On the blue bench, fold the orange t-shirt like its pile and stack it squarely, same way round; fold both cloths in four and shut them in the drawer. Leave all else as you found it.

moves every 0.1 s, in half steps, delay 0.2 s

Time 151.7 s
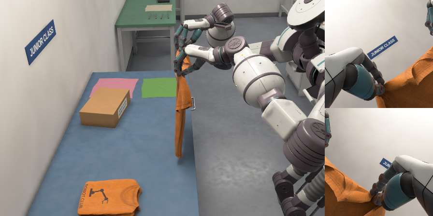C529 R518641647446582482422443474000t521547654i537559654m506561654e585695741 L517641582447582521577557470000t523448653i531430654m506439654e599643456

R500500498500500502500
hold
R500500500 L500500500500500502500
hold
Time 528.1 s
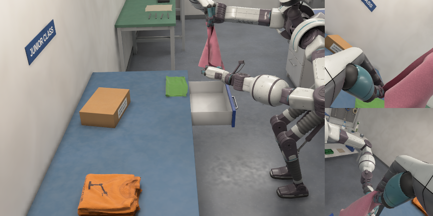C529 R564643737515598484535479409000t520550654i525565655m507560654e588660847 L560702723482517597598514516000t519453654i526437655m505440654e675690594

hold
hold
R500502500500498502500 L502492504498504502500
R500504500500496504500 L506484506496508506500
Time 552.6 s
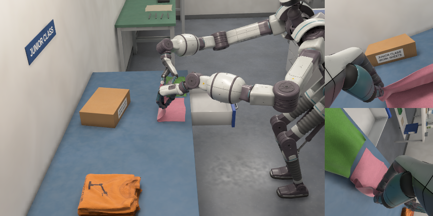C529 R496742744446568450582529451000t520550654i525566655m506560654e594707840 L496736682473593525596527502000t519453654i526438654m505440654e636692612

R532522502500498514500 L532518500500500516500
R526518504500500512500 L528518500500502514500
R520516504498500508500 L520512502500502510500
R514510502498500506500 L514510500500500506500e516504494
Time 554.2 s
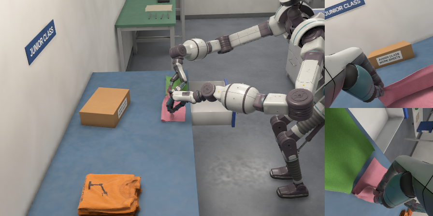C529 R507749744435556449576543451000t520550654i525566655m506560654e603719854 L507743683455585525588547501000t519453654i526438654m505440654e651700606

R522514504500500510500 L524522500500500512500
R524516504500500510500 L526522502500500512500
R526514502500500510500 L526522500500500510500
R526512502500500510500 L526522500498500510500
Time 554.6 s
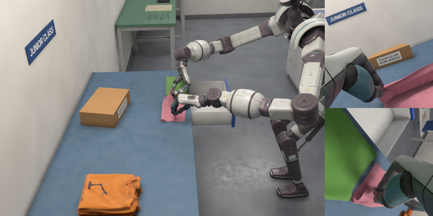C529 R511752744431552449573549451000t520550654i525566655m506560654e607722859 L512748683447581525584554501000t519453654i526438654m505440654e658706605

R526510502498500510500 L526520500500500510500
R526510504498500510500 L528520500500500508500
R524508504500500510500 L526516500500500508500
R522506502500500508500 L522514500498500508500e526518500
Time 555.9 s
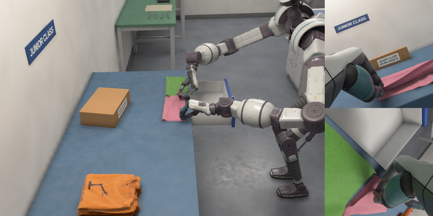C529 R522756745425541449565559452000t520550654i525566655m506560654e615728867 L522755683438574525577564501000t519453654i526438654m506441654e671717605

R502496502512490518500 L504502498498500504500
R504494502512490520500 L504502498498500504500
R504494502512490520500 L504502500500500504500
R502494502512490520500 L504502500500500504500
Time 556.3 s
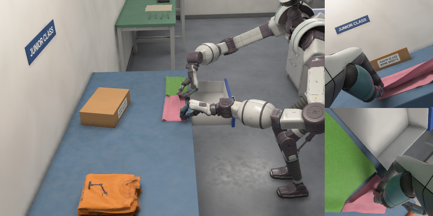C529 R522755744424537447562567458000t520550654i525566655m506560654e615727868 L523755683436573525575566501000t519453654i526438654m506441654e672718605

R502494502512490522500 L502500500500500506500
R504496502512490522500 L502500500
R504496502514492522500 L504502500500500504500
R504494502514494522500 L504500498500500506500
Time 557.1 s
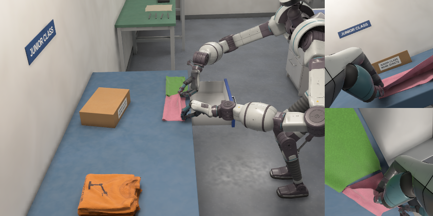C529 R523753745422524442543588480000t520550654i525566655m506560654e615724871 L524755683432569525571570501000t519453654i526438654m506441654e676724607

R502498502506498510500
hold
hold
L502502500
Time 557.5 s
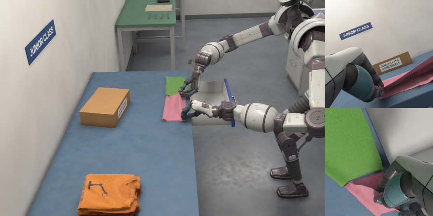C529 R523752744422520441534593486000t520550654i525566655m506560654e615723872 L524755683430567525569572501000t519453654i526438654m506441654e677726608

hold
R502498502t504528489 Lt505472489m501507496
R500494502t503516493i504489495m500501498 L498498500t504483493i503509496m501499498
R498492502t501494498i503507499m499512500 L496496500t503504498i504489500m500488500
R500490502t501482500i503520500m499525501 L498494498t502519500i503475502m500476501
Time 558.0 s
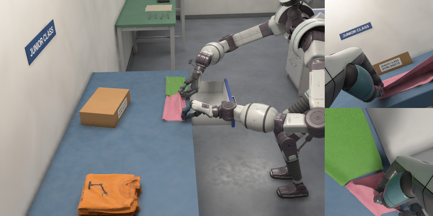C529 R523752744421520442533593487000t520550654i525566655m506560654e615723872 L524755683430567525569572501000t519453654i526438654m506441654e677726608

R504492502t500476500i501519500 L500496498t501521500i502475500m500478501
R508492502t500480501i501518500m500515500 L504496502m500486500
R510494502t500491500i501507500m500507500 L506496502t500506500m500491500
R512494504t500498500 L510494500i500498500m500495500
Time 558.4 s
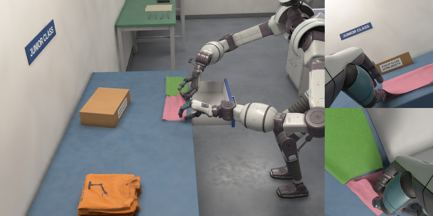C529 R524750745421520442533593487031t522532653i529584655m505584655e615722872 L524754683430567525569572501033t521470653i530415655m506418655e677726608

R514494504 L514494500m500497500
R520494502 L518494502
R524494502 L520494500
R526494504 L522492500e514482488
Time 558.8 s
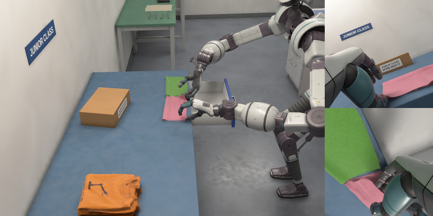C529 R526749746421520442533593487041t522527653i530588655m506588655e615722874 L526753683430567525569572501041t521473653i530411655m506412655e678725607

R528494506 L524492500
R532492506 L524488500
R534490504 L528486502
R534486504 L530484500
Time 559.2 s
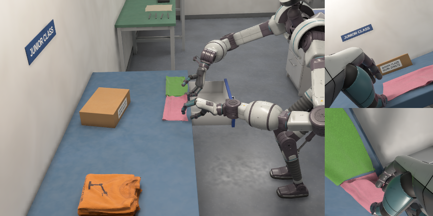C529 R532747747421520442533593487041t521527653i530588655m506588655e618722877 L531751682430567525569572501041t521473653i530411655m506412654e682721604

R532484504 L530480500
R530480504 L528480500
R524480504 L522480500
R514486502 L512486500
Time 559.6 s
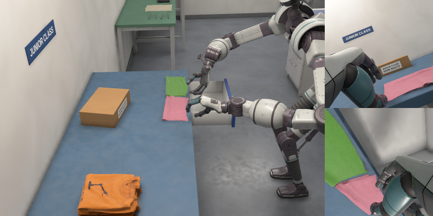C529 R539744747421520442533593487041t521527653i530588655m506588655e620722880 L537747683430567525569572501041t521473653i530411655m506412654e686716601

L504496500
hold
hold
R500496496498504496500t500499500i500501500m500501500 L494494502498504494500t500501500i500499500m500498500
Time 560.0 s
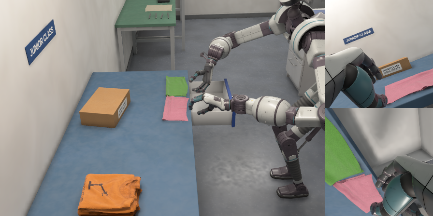C529 R542742748421520442533593487041t521527653i530588655m506588655e620721880 L540745682430567525569572501041t521473653i530411655m506412654e687714600

R502492494496510490500t500496500i500504500m500505500 L488488502496506488500t500505500i500495500m500495500
R502488490492516486500t500492500i500508500m500508500 L480482500496508482500t500508500i500492500m500491500
R500486488492518484500t500490500i500510500m500511500 L478484500496510478500t500511500i500490500m500490500e458438484
R500486486492520482500t500489500i500511500m500511500 L476480502496512476500t500511500i500489500m500489500e458444488
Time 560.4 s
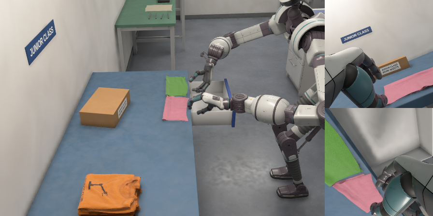C529 R542741747419522445537591483045t521525653i530591655m505591655e618722878 L538744683435571526573568498046t521475653i530409655m506409654e682706598

R500484486492520482500t500488500i500511500m500511500 L478480504496512476500t500512500i500489500m500489500e460450492
R500486488492520482500t500488500i500511500m500511500 L478480502496512478500t500512500i500488500m500489500e460454496
R498486488490520482500t500489500i500511499m500510500 L476482504496512476500t500510500i500490500m500490500e458464500
R498488486490520482500 L474482508496512474500e454472504
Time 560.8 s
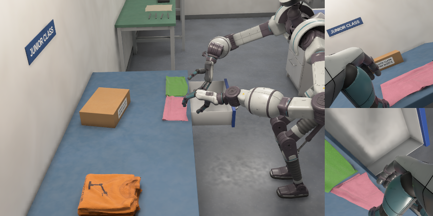C529 R542738745416529454544586473068t521514653i530603655m505603655e616723874 L534741684447581527582557491070t521487653i530397655m506397654e675698597

R498490484490522480500 L474484510494512472500e446478511
R496488484490524478500i500501500 L474488510494514472500
R496492482490524478500 L474492510494516474500
R496494482490524478500 L474494512494518478500
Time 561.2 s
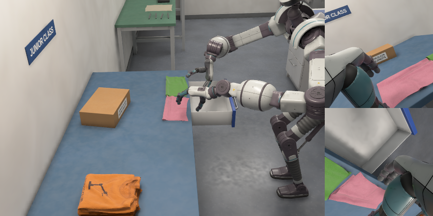C529 R541736743414537465550577459089t521503653i530613654m505612655e613725867 L530738685465590527590540482089t521496653i530387655m506387654e665692598

R496496482490524480500 L474496514492522484500
R494496484490524480500 L474498514492526492500
R492498482490524478500 L476500516490528496500
R492498482490524478500 L476500514490528496500
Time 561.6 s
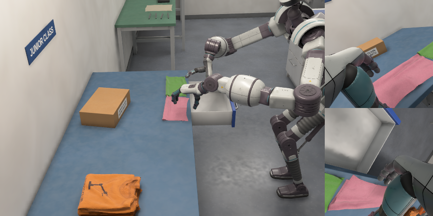C529 R540735739416550478553563443090t521503653i530613654m505613655e609727858 L524737688485595525591524465090t521497653i530387655m506387654e651692603

R490498482490524480500 L476500518490528496500
R488498482490524480500 L476502518490526496500
R488498482488524478500 L476500520490526496500
R488498482488524478500 L476500520490528496500e448502532
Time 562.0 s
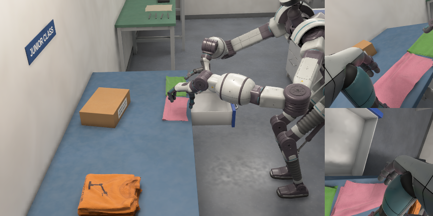C529 R539735736422561488550550429090t521503653i530613654m505613655e607728850 L520738691492598521582518445090t521497653i530387655m506387654e642694609

R486498482490524480500 L476502522492528496500e448500534
R486500480490524480500 L476502522490528496500
R486500480490524480500 L478502522490528496500
R486500480488522478500 L478502524490528496500
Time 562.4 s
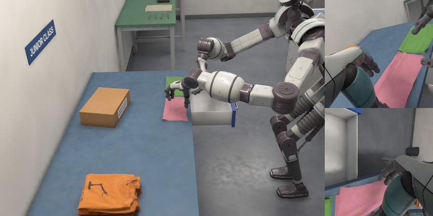C529 R536735733430571495544538419090t521503653i530613654m505613655e606729845 L516738695498599516571513431090t521497653i530387655m506387654e634694614

R484500482490522480500 L478502524492528498500
R482502480490524480500 L480504526492530500500
R480506480490524480500 L482506526494532502500
R480508478490522480500 L482506528496532504500
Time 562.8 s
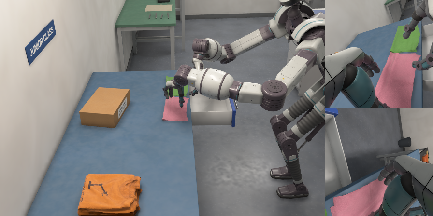C529 R533736729443582500533523408090t521503653i530613654m505613655e604730835 L511739700503600508553506415090t521497653i530387655m506387654e621696626

R478512478490522480500 L482510528496532504500
R476516476490524480500 L482512530494532502500
R476520478490524482500 L482514532494534502500e456496550
R476522478490522482500 L482516534496534504500e454494552
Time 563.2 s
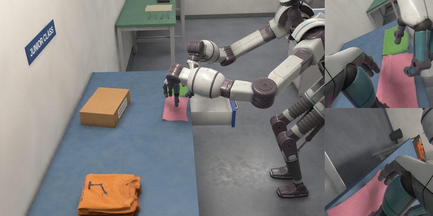C529 R530738725455589502521513403090t521503653i530613654m505613655e603730830 L508740705502600505534504406090t521497653i530387655m506387654e614697633

R476528478488522480500 L482520532496532504500
R476530476488522480500 L484526530496532502500
R478540480490522484500 L484536528496528500500
R482546482492518488500 L486544526498522500500
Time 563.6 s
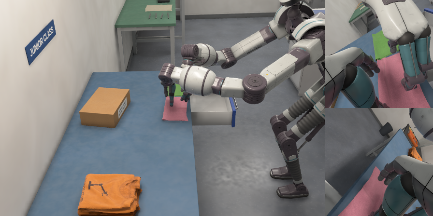C529 R525743720470595502506503400090t521503653i530613654m505613655e603732822 L504743712500600502510502400090t521497653i530387655m506387654e605696644

R488544488494512490500 L490542518500516500500
R492532490496508494500 L494532512500512500500
R496516494498506498500 L498514506
hold
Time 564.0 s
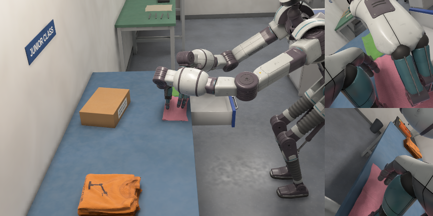C529 R522752716481598499493498400090t521503653i530613654m505613655e605735817 L501752717500600501492501400090t521497653i530387655m506387654e600699655

hold
L500500500
hold
hold
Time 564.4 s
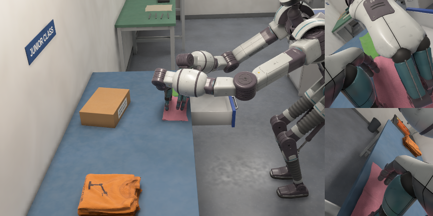C529 R521754715482598499490497401090t521503653i530613654m505613655e606736816 L501754718500600501490501401090t521497653i530387655m506387654e599699657

hold
L498500500
hold
hold
hold
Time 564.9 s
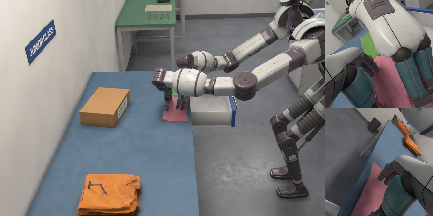C529 R521754715482598499490497401090t521503653i530613654m505613655e606736816 L501754718500600501490501401090t521497653i530387655m506387654e599699657

R502504500 L500504500
R502506502 L502506500
R504512502 L502512500
R504514500502500500500 L502514498
R504518500 L502516500
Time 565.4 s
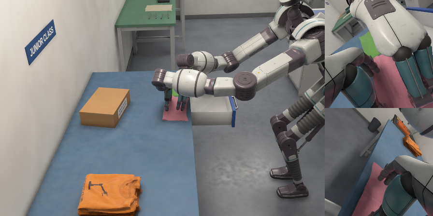C529 R522756716482598499490497401090t521503653i530613654m505613655e606736817 L501755718500600501490501401090t521497653i530387655m506387654e599700657

R502516500 L502514500
R500516500 L500514500
R500512500 L500512500
R500510500 L500510500
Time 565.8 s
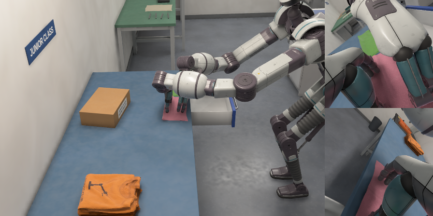C529 R522759716482598500490498401090t521503653i530613654m505613655e607737817 L501758718500600501490501401090t521497653i530387655m506387654e599701657

R500508500
L500508500
Lt501500500
Rt501500500
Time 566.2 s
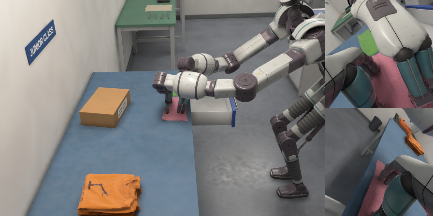C529 R522760716481598500490498401090t521503653i530613654m505613655e608738817 L501759718500600501490501401090t521497653i530387655m506387654e599702657

hold
Rt501502500i500497500m500498500 Lt501498500i500501500m500502501
Rt501506500i500494500m500495500 Lt501494500i500504500m500505500
hold
Rt501506500i500494500m500495500 Lt500494500i500504500m500505500
Rt501506500i500494500m500495500 Lt500494500i500504500m500505500
Rt500506500i500494500m500495500 Lt500494500i500504500m500505500
Rt500506501i500494501m500495500 Lt500494500i500505500m500505500
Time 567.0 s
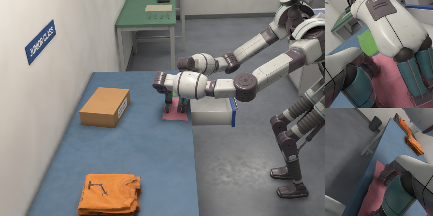C529 R522760716481598500490498401082t521506653i530609654m505608655e608738817 L501759718500600501490501401083t521494653i530390655m506391654e599702657

Rt500506501i500494501m500495500 Lt500494500i500505500m500505500
Rt501505500i500495500m500495500 Lt500494500i500505500m500505500
Rm500495500 Lt501494500i500505500m500505500
Rt501504500i500496500m500495500 Li500505500m500505500
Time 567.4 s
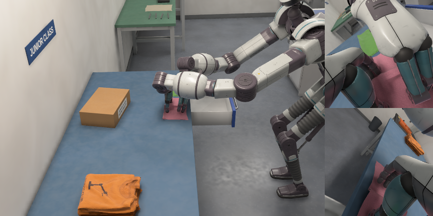C529 R522760715481598499490497401069t520512654i530602655m506601655e608738817 L501759718500600501490501401072t521489653i530396655m506397654e599702657

Rt501505500i500495500m500495500 Lt501495500i500505500m500505500
Rm500495500 Lt500495500i500505500m500504500
Rt501505500i500495500m500495500 Li500505500m500504500
Rt500505500i500495500m500495500 Lt500495500i500505500m500504500
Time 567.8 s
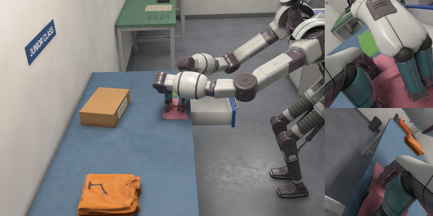C529 R522760716481598499490497401062t521514653i529599655m506595655e608738817 L501758718500600501490501401064t521485653i530400655m506402654e599702658

Ri500495500m500495500 Li500505500m500504500
Rt500505500i500495500m500495500 Lt500495500i500505500m500504500
Rt501505500i500495500m500495500 Li500505500m500504500
Rt501505500i501495500m500495500 Lt500496501i500505500m500504501
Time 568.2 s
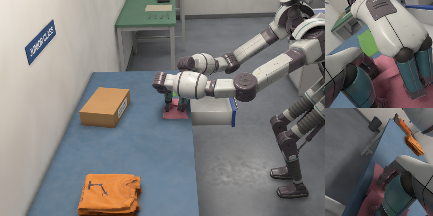C529 R522760715481598499490497401053t521519653i529594655m506589655e608738817 L501758718500600501490501401055t521481653i530404655m506407654e599702658

Rt501505500i501495500m500495500 Lt501496500i500505500m500504500
Rt501505500i500495500m500494500 Lt501496500i500505500m500505500
Rt500505500i500495500m500494500 Lt501495500i500505500m500505500
Rt500505500i500494500m500494500 Lt500495500i500505500m500505500
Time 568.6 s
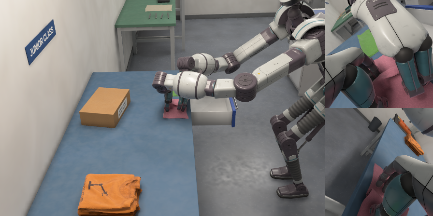C529 R522760715481598499490497401043t521523653i530590655m506583655e608738817 L501758718500600501490501401048t521479653i530410655m506412655e599702657

Rt500505500i500494500m500494500 Lt500495500i500505500m500505500
Rt500505500i500494500m500494500 Lt500495500i500505500m500505500
Rt500505500i500494500m500494500 Lt500495500i500505500m500505500
Rt500505500i500494500m500494500 Lt500495500i500505500m500505500
